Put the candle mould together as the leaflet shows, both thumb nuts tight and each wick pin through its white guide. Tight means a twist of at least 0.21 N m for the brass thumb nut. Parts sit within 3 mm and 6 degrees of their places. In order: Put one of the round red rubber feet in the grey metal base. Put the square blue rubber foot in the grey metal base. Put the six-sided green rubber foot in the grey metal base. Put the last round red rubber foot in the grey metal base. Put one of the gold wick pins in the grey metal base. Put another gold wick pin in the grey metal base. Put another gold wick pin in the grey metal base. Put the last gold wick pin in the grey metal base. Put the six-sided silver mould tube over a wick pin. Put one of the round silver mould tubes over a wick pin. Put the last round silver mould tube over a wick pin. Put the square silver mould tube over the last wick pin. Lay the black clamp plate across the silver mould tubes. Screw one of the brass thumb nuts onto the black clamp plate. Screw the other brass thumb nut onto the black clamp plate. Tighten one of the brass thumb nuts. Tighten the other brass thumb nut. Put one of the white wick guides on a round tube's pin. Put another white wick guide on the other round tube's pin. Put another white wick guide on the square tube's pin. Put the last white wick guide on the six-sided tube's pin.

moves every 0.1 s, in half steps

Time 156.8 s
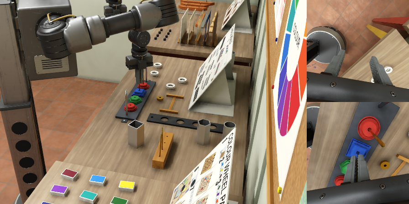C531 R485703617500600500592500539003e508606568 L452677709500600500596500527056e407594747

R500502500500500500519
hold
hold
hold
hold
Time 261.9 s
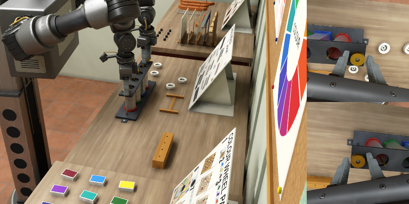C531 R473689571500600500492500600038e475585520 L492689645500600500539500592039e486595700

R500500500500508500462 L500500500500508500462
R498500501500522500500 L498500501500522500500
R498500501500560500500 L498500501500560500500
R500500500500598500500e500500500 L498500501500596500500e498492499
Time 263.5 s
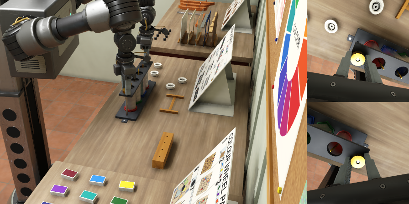C531 R473689571501600500527500404029e476588519 L492689645500600500480500402029e485591699

R498498499501620502500 L498500501499620498500
R498498499500620500500 L498500501500620500500
R498498499500620500500e499502498 L498500501502618499500e499492496
R498500499500620500500 L498500501500620500500
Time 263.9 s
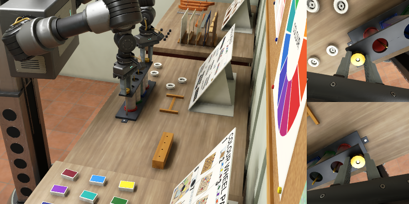C531 R473689571500600500443500418029e476589518 L492689645500600500412500453029e485590698

R498500501500620500500 L498500501500622500500
R498500501500618500500e501502498 L498500501500620500500e499492496
R498500501500620500500 L498500501500620500500
R498500501500620500500 L498500501499620498500
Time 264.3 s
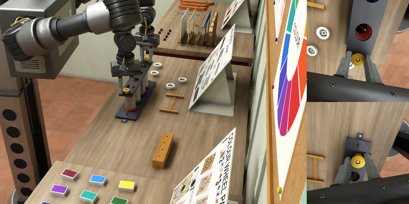C531 R473689571500600500400500491029e476589518 L492689645500600500407500538029e485588697

R498498501502620499500e501502498 L498500501499620498500e496492495
R498498501502622499500 L498500501500620500500
R498498501500620500500 L498500501500618500500
R500498500500610500500e500500500 L498500501500610500500
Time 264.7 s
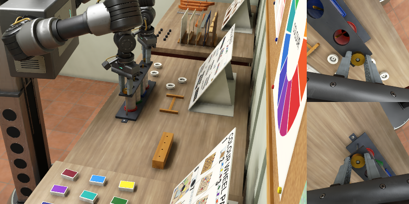C531 R473689571500600500430500571029e477591518 L492689645500600500470500595029e485587697

R500498500500570500500 L498500501500572500500
R500498500500528500500
hold
hold
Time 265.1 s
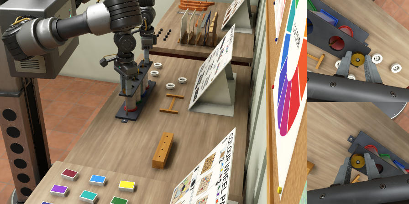C531 R473689571500600500447500585029e477590518 L492689645500600500491500600029e485587697

R500498500500492500515 L500498500500492500514
R500498500500478500509 L501498502500478500509
R500498500500440500500 L501498502500442500500e499500496
R500500500500406500500 L500500500500406500500
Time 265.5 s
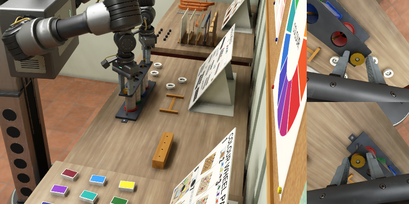C531 R473689571500600500424500565038e477590518 L492689645500600500462500593038e485587697

R500500500500388500500e499496502 L499500498500388500500
R500500500500384500500 L500500500500384500500
R498500501500384500500 L500500500500384500500e501502502
R498500501500384500500 L500500500500384500500
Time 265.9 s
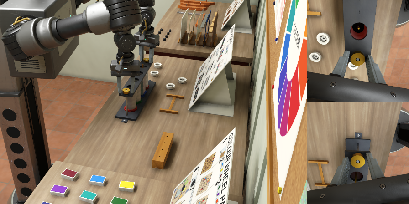C531 R473689571500600500401500486038e476590518 L492689645500600500405500533038e485588697

R500500500500384500500e497492505 L500498500500384500500
R500500500500386500500 L500498500500386500500
R500500500500384500500 L498500501500384500500e501504504
R500500500500386500500 L498500501500386500500
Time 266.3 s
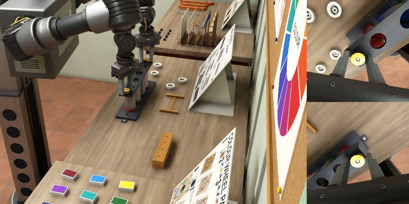C531 R473689571500600500445500417038e476589518 L492689645500600500413500451038e485589698

R500500500500384500500 L500500500500386500500
R500500500500384500500e499494504 L500500500500386500500e501504502
R500500500500386500500 L500500500500386500500
R500500500500384500500 L500500500500384500500
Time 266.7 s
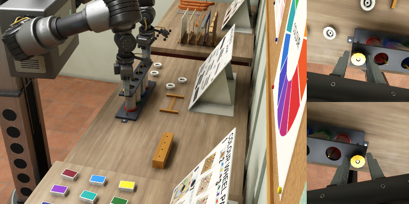C531 R473689571500600500526500403038e476588519 L492689645500600500478500402038e485591699

R498500501500386500500e498494501 L500500500500386500500e501504502
R500500500500384500500 L500500500500384500500
R499498498500386500500 L499500498500384500500
R500498500502384499500e498494501 L500500500500384500500e501504502
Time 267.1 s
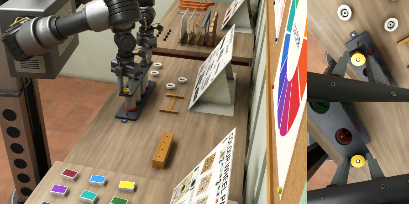C531 R473689571500600500589500455038e476587519 L492689645500600500559500419038e486592699

R500500500502384499500 L500500500500384500500
R500500500500384500500 L500500500500384500500
R500500500500384500500 L498500501500386500500e501504502
R500500500500386500500 L500500500500386500500
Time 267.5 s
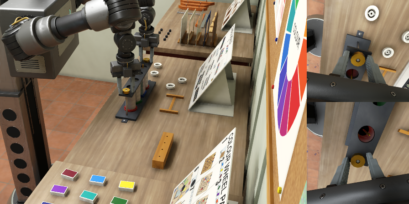C531 R473689571500600500593500538038e475587519 L492689645500600500600500490038e486593700

R500500500500384500500e497492505 L499498498500384500500
R498500501500386500500 L500498500498386501500
R500500500500386500500 L500500500498386501500e499504504
R500500500500394500500 L498502501501394502500
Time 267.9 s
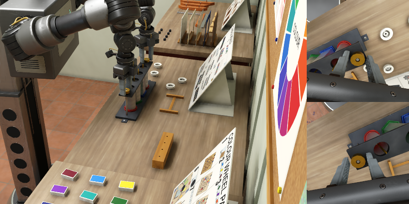C531 R473689571500600500534500594038e475586520 L492689645500600500573500568038e486594700

R500498500500432500500 L500500500501432502500
hold
R500500500
hold
R500500500500502500462 L498500501500502500462
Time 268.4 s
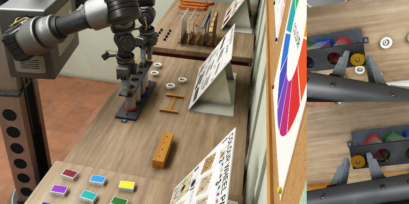C531 R473689571500600500514500599038e475586520 L492689645500600500558500581038e486595701

R500500500500508500500 L500500500500508500500
R500500500500522500500 L499500498500522500500
R499500498500558500500e499496502 L500500500499558498500
R499500498500596500500 L500500500499596498500
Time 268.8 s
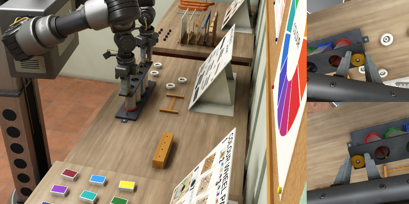C531 R473689571500600500534500594029e475586520 L492689645500600499574501568029e486595701

R499500498500616500500 L500500500502616499500e500490494
R499500498500620500500 L500500500502620499500
R499500498500620500500 L500500500501620498500
R498500499500620500500e500502500 L500500500499620498500e497490497
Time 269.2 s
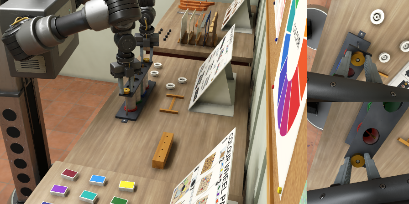C531 R473689571500600500593500536029e475587519 L492689645500600500599500488029e486594700

R498500501500620500500 L498500501499618498500
R498500501500622500500 L498500501500618500500
R498500501500620500500e502502499 L498498501500618500500
R498500501500622500500 L498498501500620500500
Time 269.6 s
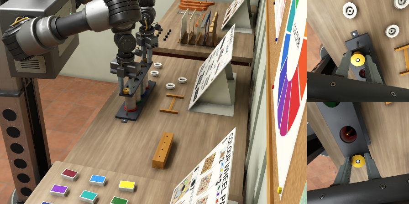C531 R473689571500600500588500452030e476587519 L492689645500600500556500417029e486592699

R500500500500622500500 L498498501499620498500e496488495
R500500500500620500500 L498498501499620498500
R500500500500622500500e500500500 L498498501500620500500
R500500500500620500500 L498498501500618500500
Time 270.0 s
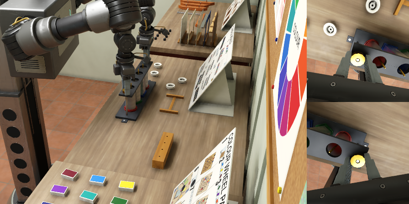C531 R473689571500600500520500402030e476588519 L492690645500600500472500404029e485591699

R500500500500620500500 L498498501500620500500
R500500500500620500500 L498498501500620500500e497490497
R499500498500620500500 L498498501501620498500
R498500501500620500500e500500500 L498498501499620498500
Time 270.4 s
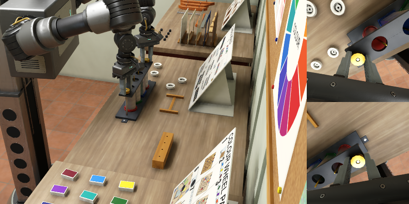C531 R473689571500600500437500422030e476589518 L492690645500600500408500460029e485589698

R498500501500620500500 L498498501500620500500
R498498501500612500500 L498498501500612500500e498492494
R498498499500572500500 L498498501500570500500
L498498501500528500500
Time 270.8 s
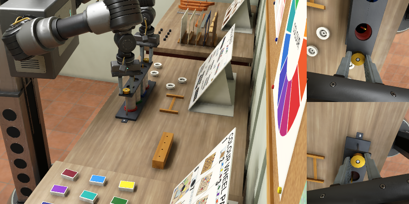C531 R473689571500600500401500484030e476589518 L492690645500600500405500531029e485588698

hold
R498500501
R498500501500504500500 L498498501500504500500
R498500501500522500500 L498498501500520500500
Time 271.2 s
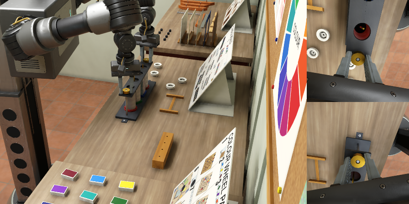C531 R473689571500600500401500486029e476590518 L492690645500600500406500534029e485588698

R498500501500536500500 L498498501500536500500
R498500499500528500500 L498498501502528499500
hold
L498498501500504500500
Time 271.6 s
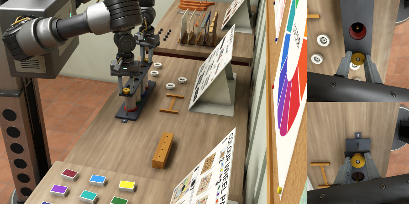C531 R473689571500600500400500504029e477590518 L492690645500600500412500548029e485588697

hold
hold
R498500501500520500500 L498498501500522500500
R498500501500536500500 L498498501500538500500
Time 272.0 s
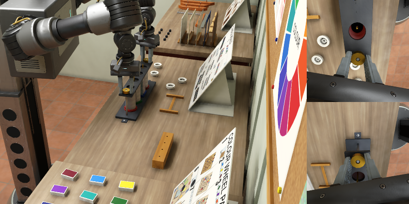C531 R473689571500600500400500509029e477590518 L492690645500600500415500553029e485588697

R498500501500528500500 L498498501500530500500
hold
hold
R498500499500520500500e498494501 L498498499500522500500
